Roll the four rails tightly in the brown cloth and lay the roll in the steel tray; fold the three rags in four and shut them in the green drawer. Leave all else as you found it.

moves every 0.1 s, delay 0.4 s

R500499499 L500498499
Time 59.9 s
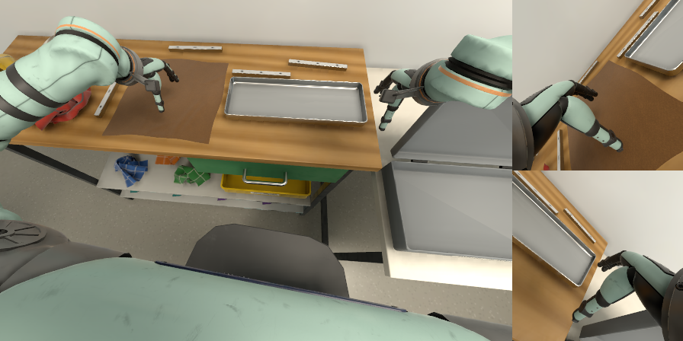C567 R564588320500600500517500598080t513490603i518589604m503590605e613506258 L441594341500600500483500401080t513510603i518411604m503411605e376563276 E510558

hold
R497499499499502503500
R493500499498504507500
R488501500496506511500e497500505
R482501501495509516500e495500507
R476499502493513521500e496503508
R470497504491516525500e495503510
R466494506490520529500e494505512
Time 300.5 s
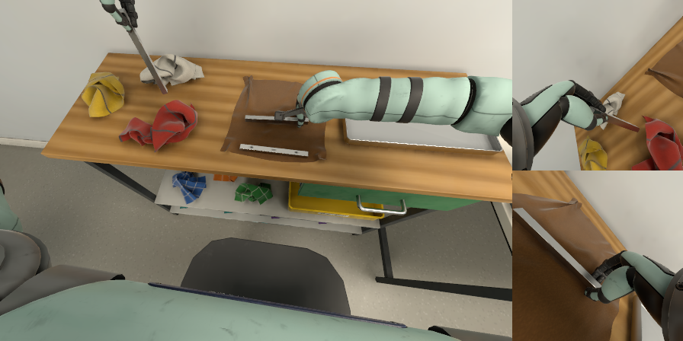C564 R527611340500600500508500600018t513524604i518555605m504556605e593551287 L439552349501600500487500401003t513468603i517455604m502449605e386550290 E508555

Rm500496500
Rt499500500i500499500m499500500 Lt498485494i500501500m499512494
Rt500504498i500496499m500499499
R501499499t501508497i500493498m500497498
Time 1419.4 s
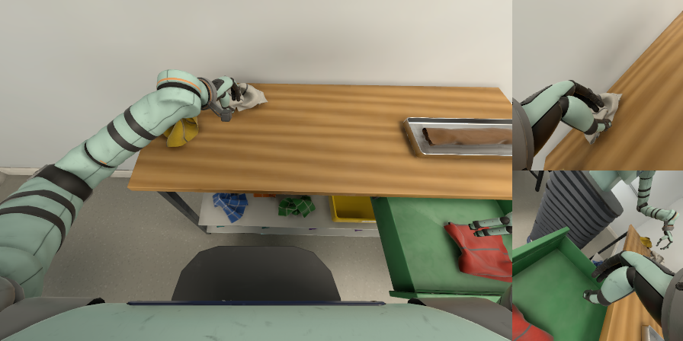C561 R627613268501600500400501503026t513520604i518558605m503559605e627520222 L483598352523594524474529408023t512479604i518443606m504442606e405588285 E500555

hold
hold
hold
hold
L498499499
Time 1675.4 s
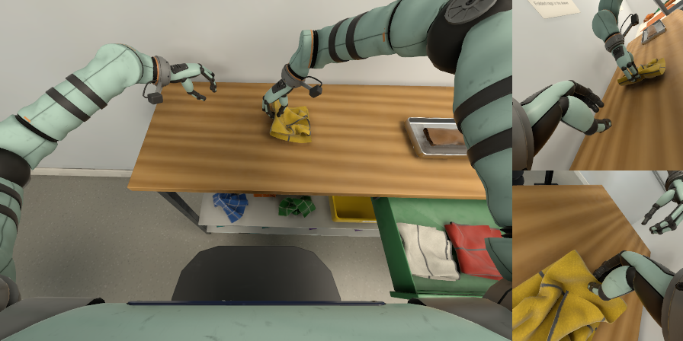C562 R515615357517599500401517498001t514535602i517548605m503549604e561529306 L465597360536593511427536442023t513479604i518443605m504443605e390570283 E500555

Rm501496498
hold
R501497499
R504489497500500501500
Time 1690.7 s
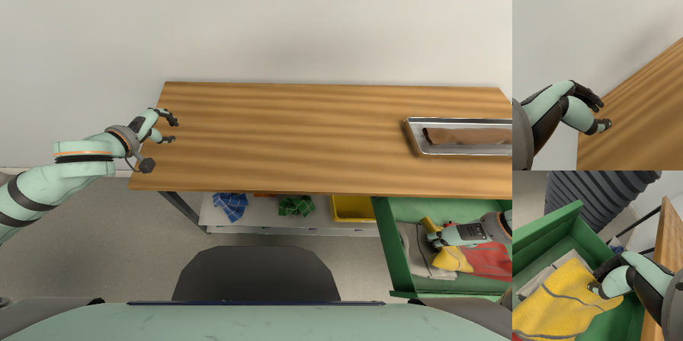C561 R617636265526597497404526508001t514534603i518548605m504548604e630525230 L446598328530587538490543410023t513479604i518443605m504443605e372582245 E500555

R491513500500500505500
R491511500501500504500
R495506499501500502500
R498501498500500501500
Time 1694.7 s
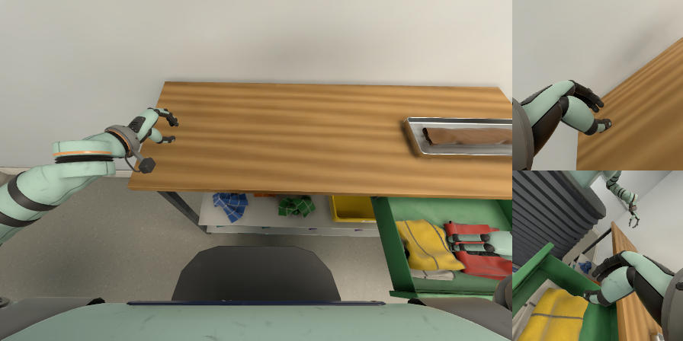C561 R612617258488599505405487527026t513520604i518559605m503560605e625516218 L446598328530587538490543410023t513479604i518443605m504443605e372582245 E500555

R505505482504507498500t500499500i500499500m500499500
R505504483503506498500t500501500i500499500
R503502489502504499500t500507498i500495498m500497499
R501500495t500499500i500499500m500500501
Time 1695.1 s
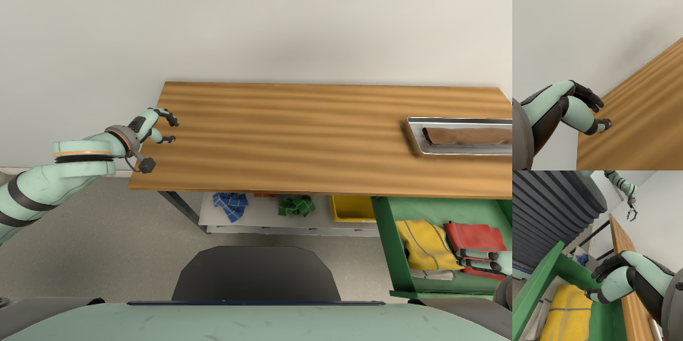C561 R615620251491599511408488537019t513524604i518556605m503556605e624514215 L446598328530587538490543410023t513479604i518443605m504443605e372582245 E500555

Rt500504499i500497499m500498499
Rt500498501i500502501m500499500
R499499498500501500500t500501500i500501500
R495499487504505504500t500498501i500501501m500499501e500500500
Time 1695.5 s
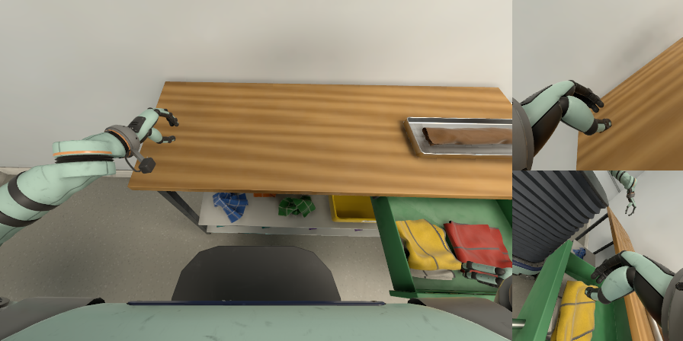C561 R617622246494599516411488543014t513527603i518553604m503555605e623515212 L446598328530587539490543410023t513479604i518443605m504443605e372582245 E500555

R491499476508509507500t500500501m500501500e502501502
R489499470509511508500t500505499i500496499m500499499e504505507
R489499469509511509500t500503500i500496500m500495500e510511521
R489500470509510509500t500503500i500496500m500496500e516521536
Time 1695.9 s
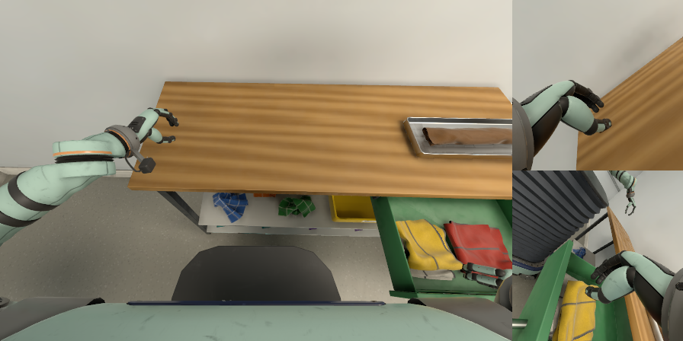C561 R617622245493598517412486545015t513526604i518554605m503554605e623515211 L446598328530587538490543410023t513479604i518443605m504443605e372582245 E500555

R491502473509511508500t500502501i500497501m500496501
R493509481508511507500t500499500i500499500m500501500
R493516488508511506500t500505499i500496499m500498500
R493520492509511505500t500501500i500499500e508555511
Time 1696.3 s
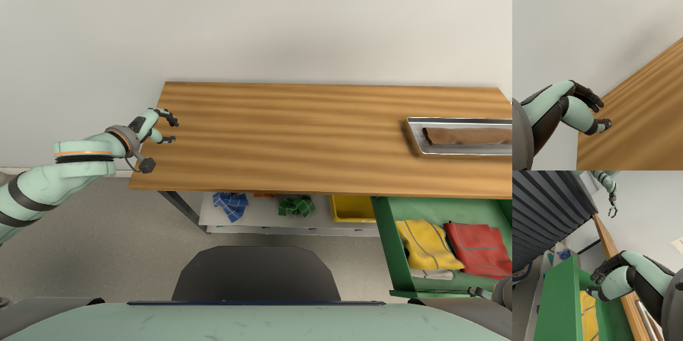C561 R612622233485593532423468555010t513529604i518551605m503552605e625517216 L446598328530587539490543410023t513479604i518443605m504443605e373582245 E500555

R493520493509511505500t500505499i500497499e503550497
R493519492509511505500t500500501i500499500e500545490
R493519493508510505500t500503500i500496500m500495500e498538484
R494518496506508503500e497528484
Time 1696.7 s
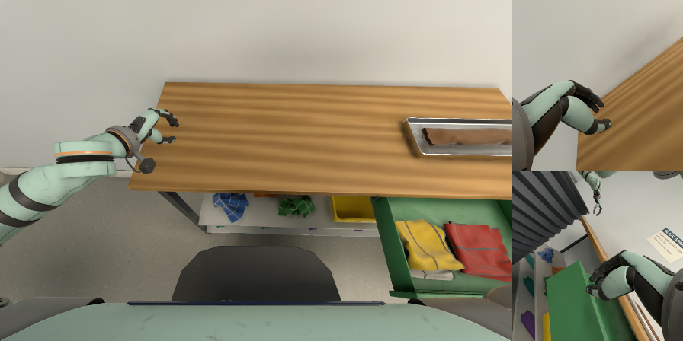C561 R609628226482587547437454562005t513531604i518548605m503550605e632537231 L446598328530587538490543410023t513479604i518443605m504443605e372582245 E500555

R496515501504505501500t500504500i500496500m500495500e497519488
R498514503503504501500t500502500i500499500m500500499e497515493
R498515503502503501500t501508497i500494498m500498499
R498515503502503501500t501515494i499490496m500496498
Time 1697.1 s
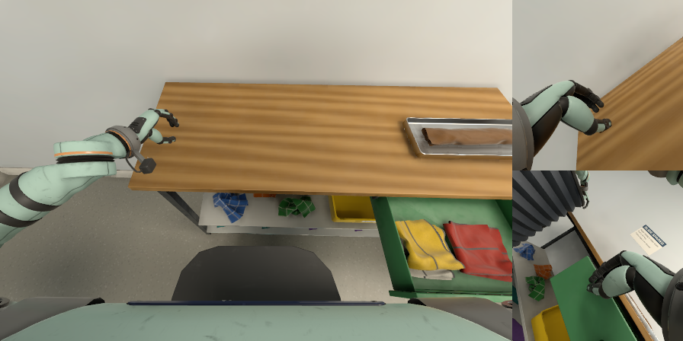C561 R606637224484579560451441564000t513533604i518545605m503546605e633557227 L446598328530587538490543410023t513479604i518443605m504443605e372582245 E500555

R498513503502504501500t501513495i499491496
R498508502t501503499i499497499m500499500
Rt501501500i500498499m500501501
hold
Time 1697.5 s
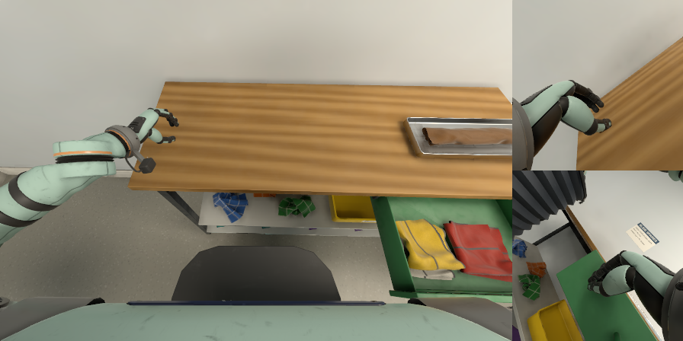C561 R606644225486575564456437564000t513536604i518543605m503543604e631565223 L446598328530587538490543410023t513479604i518443605m504443605e372582245 E500555

R500498499t501502499
hold
hold
R500499502
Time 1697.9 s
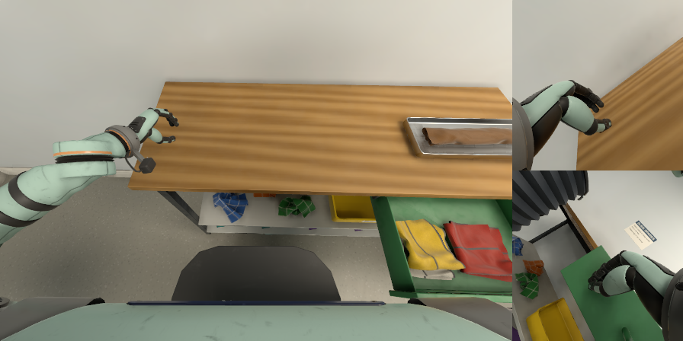C561 R605647226488574566458436565000t512536604i518544605m503543605e630569222 L446598328530587539490543410023t513479604i518443605m504443605e372582245 E500555

R500499505
R500499507
R500499507
R500499506
R500500506
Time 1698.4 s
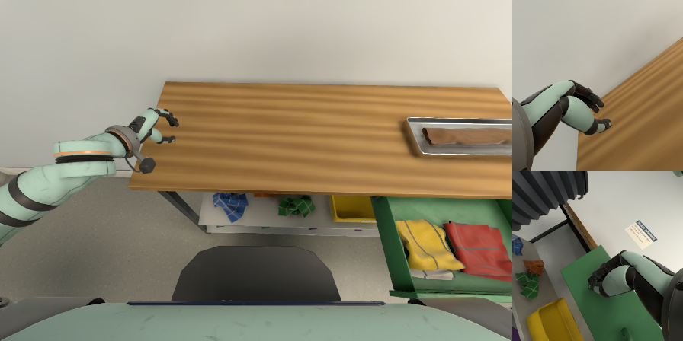C561 R605647227488574566458436565000t512536604i518544605m503543605e630569223 L446598328530587539490543410023t513479604i518443605m504443605e372582245 E500555

R499499508
R500499512m500501500
R500499514
R500499515
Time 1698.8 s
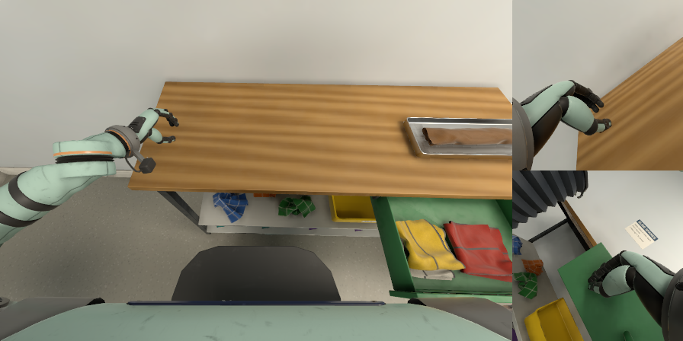C561 R606647230488574566458436565000t512536604i518544605m503542604e630569225 L446598328530587539490543410023t513479604i518443605m504443605e372582245 E500555

R500499518
R500499521
R500499523
R500499524
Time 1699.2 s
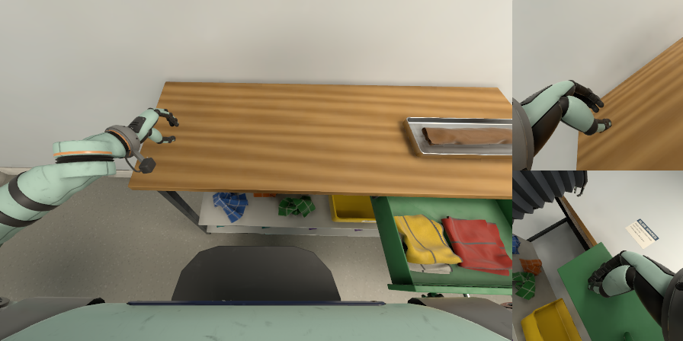C561 R606647234488574566458436565000t513536604i518543605m504540604e631568227 L446598328530587539490543410023t513479604i518443605m504443605e372582245 E500555

R500499524
R500499523
R500499523
R500499523
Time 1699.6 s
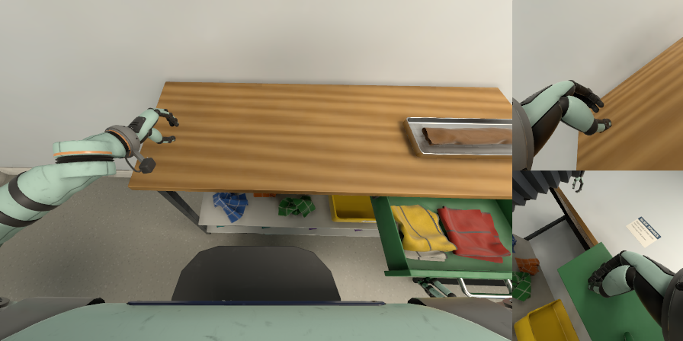C561 R606647243488574566458436565000t513536604i518543605m504540603e631565231 L446598328530587539490543410023t513479604i518443605m504443605e372582245 E500555

R500499523
R500499524
R500499524
R500499523
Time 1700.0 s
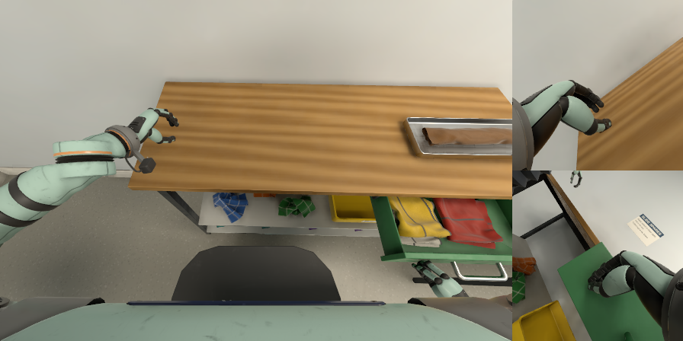C561 R606647253488574566458436565000t513536604i518543605m504540603e632563235 L446598328530587539490543410023t513479604i518443605m504443605e372582245 E500555

R500499523
R500499523
R500499523
R500498523
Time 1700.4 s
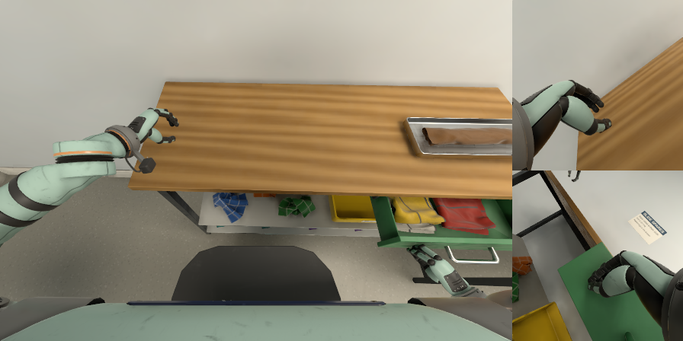C561 R606647263488574566458436565000t513536604i518543605m504540603e631561239 L446598328530587539490543410023t513479604i518443605m504443605e372582245 E500555

R500498523e500497503
R500499522
R500499518
R500498514
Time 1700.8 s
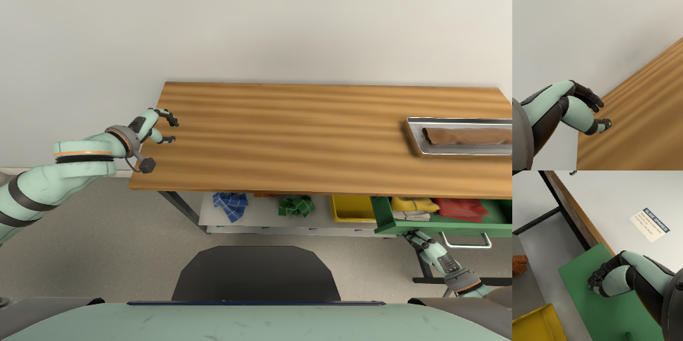C561 R607648272488574566458436565000t513536604i518543605m504540603e631559243 L446598328530587539490543410023t513479604i518443605m504443605e372582245 E500555

R500498512
R500499512
R500499512
R500498511
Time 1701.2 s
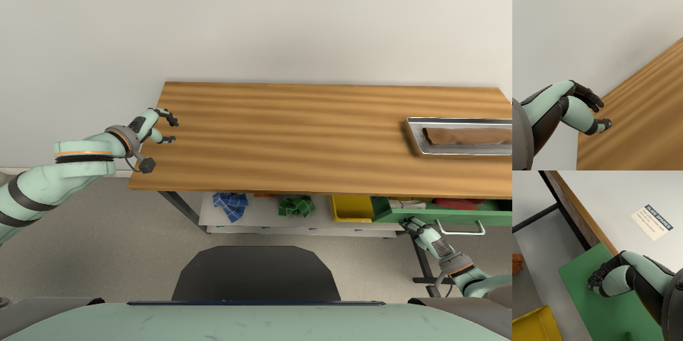C561 R607647281488574566458436565000t513536604i518543605m504540603e631558244 L446598328530587539490543410023t513479604i518443605m504443605e372582245 E500555

hold
hold
hold
R500499504
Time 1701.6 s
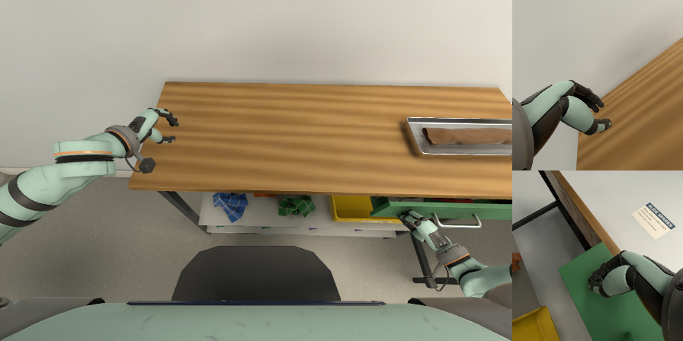C561 R607647286488574566458436565000t513536604i518543605m504540603e631558246 L446598328530587539490543410023t513479604i518443605m504443605e372582245 E500555

R500499507
R500499508
R499499507
R499499507
R500498507
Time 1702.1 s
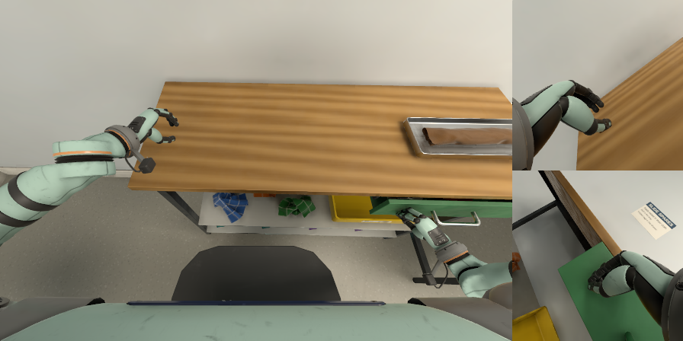C561 R607647287488574566458436565000t513536604i518543605m504541603e631558247 L446598328530587539490543410023t513479604i518443605m504443605e372582245 E500555

R500498505
hold
hold
hold
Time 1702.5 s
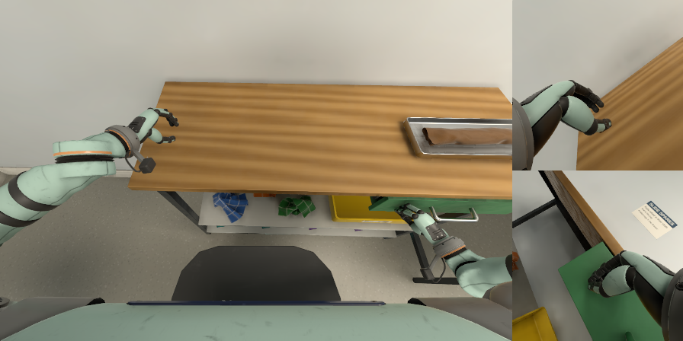C561 R607648290488574566458436565000t513536604i518543605m504541603e630558247 L446598328530587538490543410023t513479604i518443605m504443605e372582245 E500555

R500499503
R500499505
hold
hold
hold
